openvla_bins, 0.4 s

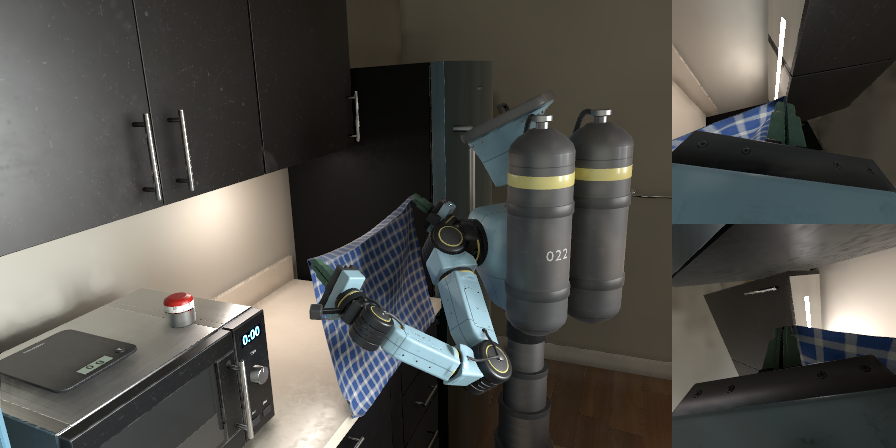R 259 -83 1717, -71 -62 34, -41 75 52, 2. L -40 93 1178, -53 -53 66, 39 -84 -37, 2. Camera 1678, -7 -96 -26

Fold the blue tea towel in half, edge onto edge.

89 161 158 115 148 109 0 89 160 160 125 133 109 0
